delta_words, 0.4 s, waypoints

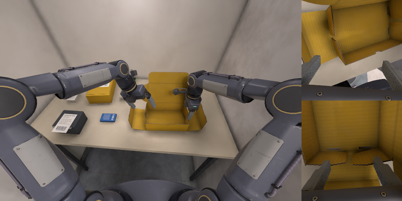R 208 546 440, 0 100 1, -1 -1 100, 77. L -38 465 409, 40 91 -2, 87 -39 -29, 110. Base. Head 0 46. Camera 629, 0 72 69, 100 0 0

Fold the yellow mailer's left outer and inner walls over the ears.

R down 12 near 4 tipaway 0 open 2 L left 62 down 4 away 28 tipnear 7 ccw 14 tipright 12 B500500500
